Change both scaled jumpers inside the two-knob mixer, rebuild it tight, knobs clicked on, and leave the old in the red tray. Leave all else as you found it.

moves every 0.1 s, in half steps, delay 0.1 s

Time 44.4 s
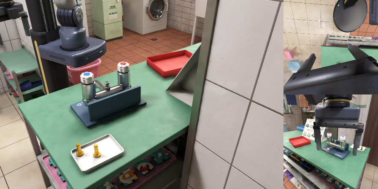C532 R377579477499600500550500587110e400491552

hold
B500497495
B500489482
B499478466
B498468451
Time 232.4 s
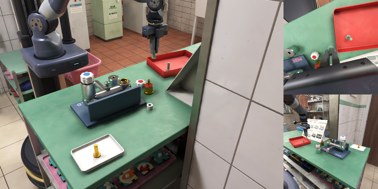C532 R518608516500600499581501558010e443514532

R544526585
R535528567
R523524546
R513518525
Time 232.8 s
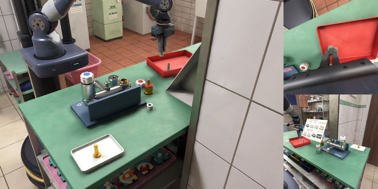C532 R529614534500600499581500558010e451521540

R505512511
R499508504
R499502502
hold
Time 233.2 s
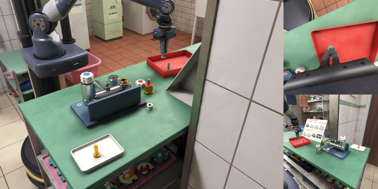C532 R531618538500600500581500558010e453524541

hold
hold
R498514499
R498532499
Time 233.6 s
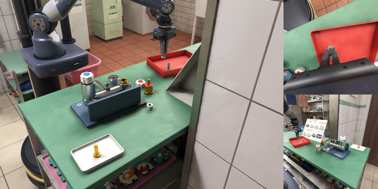C532 R531619538500600500581500558010e454525541

R498544499
R498546499
R498538499
R498526501
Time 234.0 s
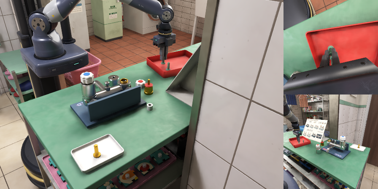C532 R531628537500600500581500558010e456528541

R496514501
R498506501
hold
hold
R498502501500500500518
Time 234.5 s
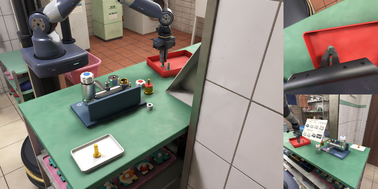C532 R531630538500600500581500558010e457530541

hold
hold
hold
hold
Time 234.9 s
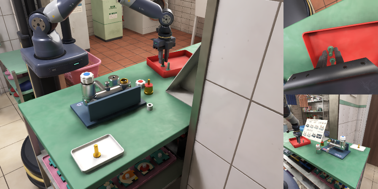C532 R531631538500600500581500558028e457530541

hold
R498488499
R498470499
R496456495
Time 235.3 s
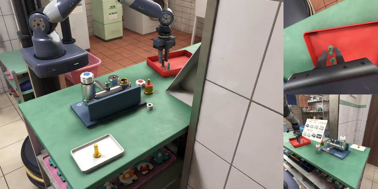C532 R531628537500600500581500558028e456529541

R492452488500498500500
R485456467498496499500
R472460437495496497500
R464468415495496495500
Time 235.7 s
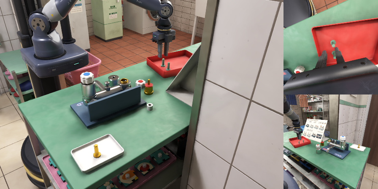C532 R529620532501600498580500560028e453524540

R461474403495494495500
R460478401495494495500
R460482399492494494500
R460484399492494494500
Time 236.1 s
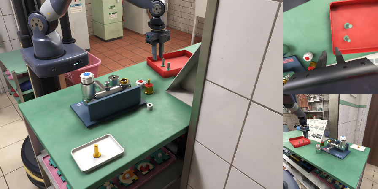C532 R521614511505600495578500563028e446517532

R460486399492492494500
R459488397492492494500
R460488401492494494500
R460490399492494494500
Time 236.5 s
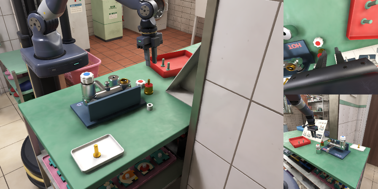C532 R512612489510599490574500567028e439512523

R459490397492492494500
R460492399492492494500
R460494401492492494500
R460494399492492492500
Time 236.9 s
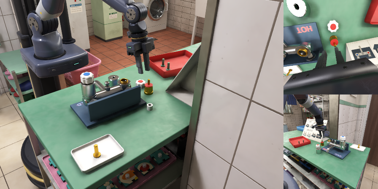C532 R503610465516598485569500572028e432511513

R460496399493494491500
R458496400493494491500
R460498399492492492500
R460496399492492492500
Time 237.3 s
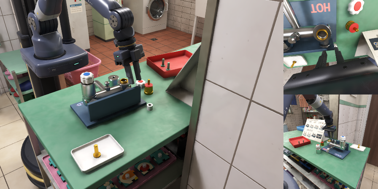C532 R494610443523595481565500576028e426512503

R460498401494494493500
R460500399494494493500
R460502399493492491500
R460502401493492491500
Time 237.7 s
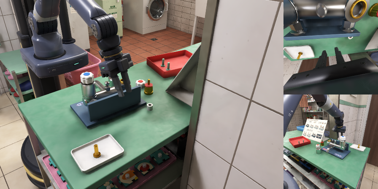C532 R487610424528594479562500579028e423516495

R460504401493494491500
R460506401494494493500
R460510401494494493500
R460514401493494491500
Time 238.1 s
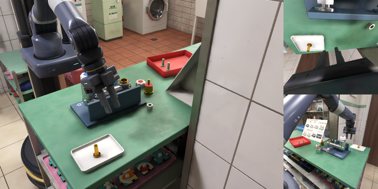C532 R479612402534591477557500582028e419523484

R462518407494494493500
R464520416495494495500
R475524439496496495500
R483522461496498495500
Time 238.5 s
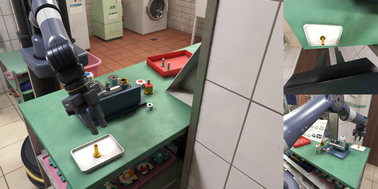C532 R471616382539589476553500585028e415537472

R492516479
R498508492
R498508499
hold
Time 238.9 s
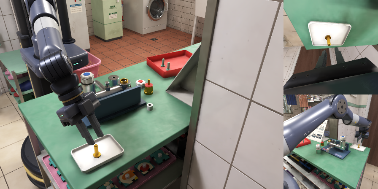C532 R470620378541588475553500585028e414544467

R499500502
hold
hold
hold
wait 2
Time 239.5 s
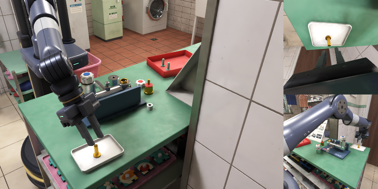C532 R470620378541588475553500585028e414544468

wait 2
R499514502
R498530501
R498538501
R498536501
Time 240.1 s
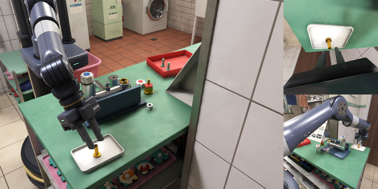C532 R470625378541588475553500585028e414545467

R497526503
R499512502
R499504502
hold
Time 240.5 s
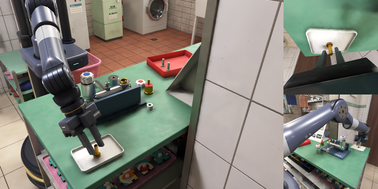C532 R470630378541588475553500585028e414548466

hold
R498498501
hold
hold
R499498502500500500472
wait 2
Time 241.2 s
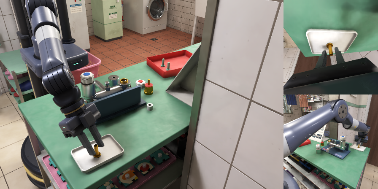C532 R469630378541588475553500585020e414548466

hold
hold
hold
R500496500
R501480502
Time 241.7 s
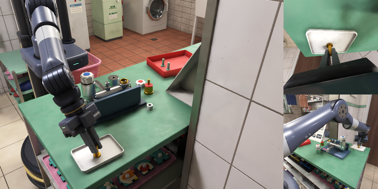C532 R469630378541588475553500585010e414548466

R500462508500502500500
R504444530500506500500
R509434554500508500500
R515436575500510500500
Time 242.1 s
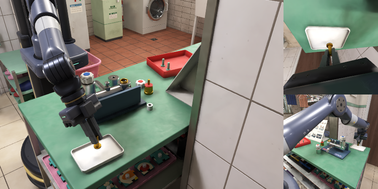C532 R470621382540588474555500583010e414541469

R518442586500512500500
R517450593500514500500
R516454595500514500500
R519458599502514501500
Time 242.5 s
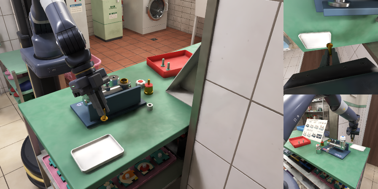C532 R474609401538587469563500578010e415522483

R518462597502514501500
R518466597500516500500
R517466599500516500500
R518468601502514499500
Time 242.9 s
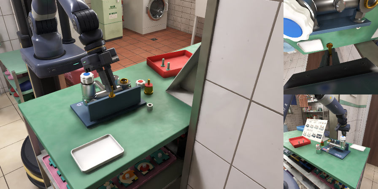C532 R479601422534587465572500570010e415509498

R518474601502514499500
R520478600501512502500
R518484597501512502500
R514494581502510499500
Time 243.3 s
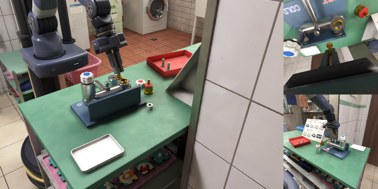C532 R483596444530588462578501563010e413500513

R510502559502506499500
R506506536500504500500
R501508518
R500506506
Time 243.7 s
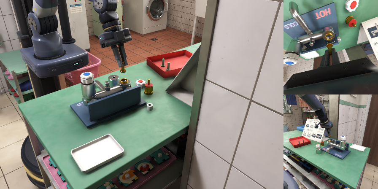C532 R485597455528588461581501559010e413498520

R499504502502500499500
R498502501
hold
R498500501
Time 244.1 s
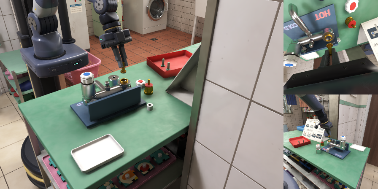C532 R485598455528588461581500559010e413498520

hold
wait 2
R498514501
R500528500
R500536500
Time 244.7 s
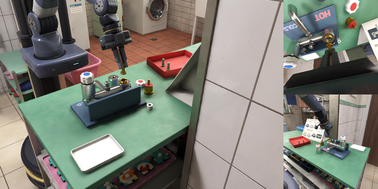C532 R485600455528588462581500559010e414498520

R498534501
R498530501
R498524501
R498520501
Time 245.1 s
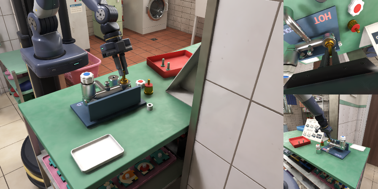C532 R486607455528588461581500559010e417501517

R498516501
R498510501
R498504501
hold
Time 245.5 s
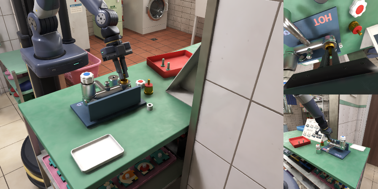C532 R486610455528588461581500559010e419502516

hold
R498502501500502500528
hold
R498500501500500500500
hold
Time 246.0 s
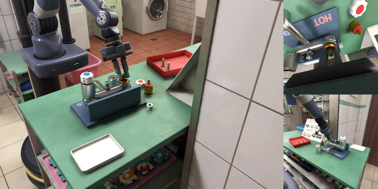C532 R486611455528588461581500558025e419502516

hold
hold
R498488501
R498468501
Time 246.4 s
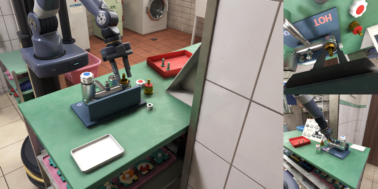C532 R486611455528588461581500558038e419502516

R499454498
R503452497502500501500
R520470488508500506500
R544494473515500510500
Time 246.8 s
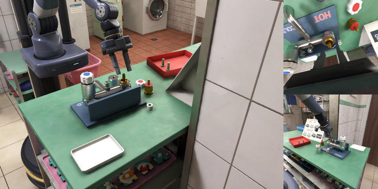C532 R486603455527588462581500558038e416500518

R562524462521500515500
R569544458526500518500
R568560460530500519500
R564572461531500521500
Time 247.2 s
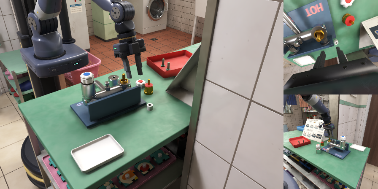C532 R498606448517595475581500558038e428511508

R550574470526498520500
R534570480521498515500
R518554491515500508500
R505534496507500504500
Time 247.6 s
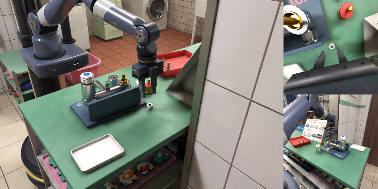C532 R509622441503600495581500559038e444538494

R500518500505500503500
R500508500
hold
R498500501
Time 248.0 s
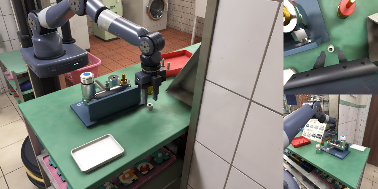C532 R511628441500600500581500558038e447546492

hold
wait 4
R498498499
hold
hold
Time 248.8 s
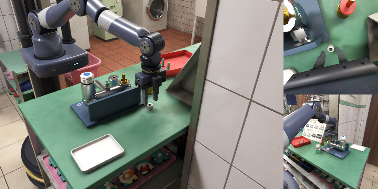C532 R511628441500600500581500558038e447546492

R496498501
hold
R498500501
R498510501
R498522501
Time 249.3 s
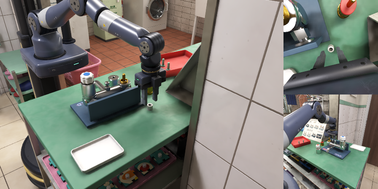C532 R510628441500600500581500558038e447546492

R498522501
R498516501
R498510501
R498506501
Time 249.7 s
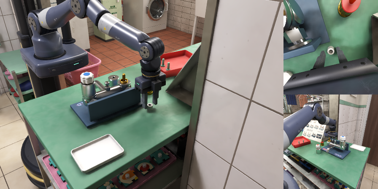C532 R510633441500600500581500558038e448548491

hold
hold
hold
R496498501500500500462
hold
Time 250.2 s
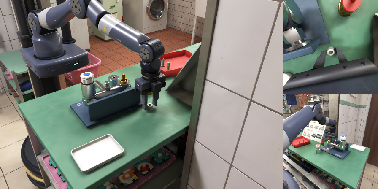C532 R510634441500600500581500558038e448548491

hold
hold
hold
hold
R498488501
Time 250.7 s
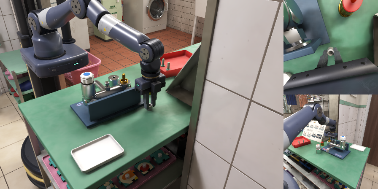C532 R510634441500600500581500558022e448548491

R498468501
R493438504
R486412508
R473398516
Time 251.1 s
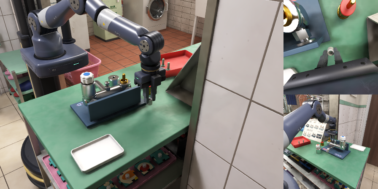C532 R510625441500600500581500558022e447545492

R462398521
R452402528
R443408533
R435416537
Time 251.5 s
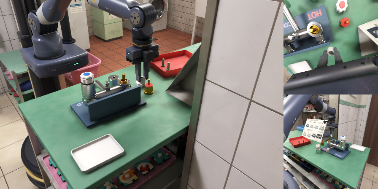C532 R501604446500600500581500558022e439527497

R428432541
R434460539
R448496531
R468518519
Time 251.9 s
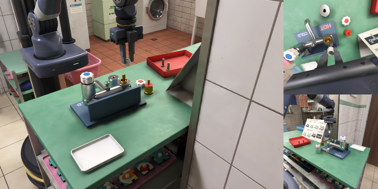C532 R488592454500600500581500559022e426511506

R484522509
R492516502
R496508501
R498504501
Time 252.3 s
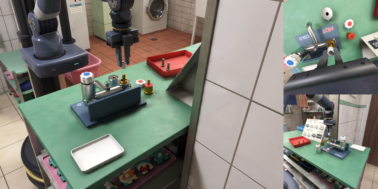C532 R485596456500600500581500559022e424508508

hold
hold
hold
R498514501
R498530501
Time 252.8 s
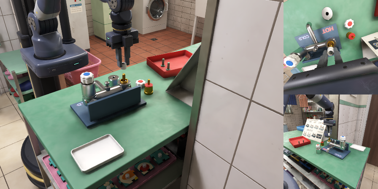C532 R485597456500600500581500559022e425509507

R498534501
R498528501
R498532501
R496538501
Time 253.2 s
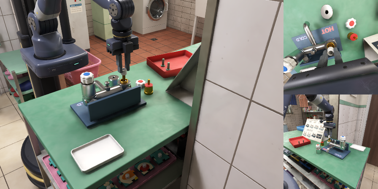C532 R485604456500600500581500559022e427511506

R498534501
R498524501
R496516501
R496510501
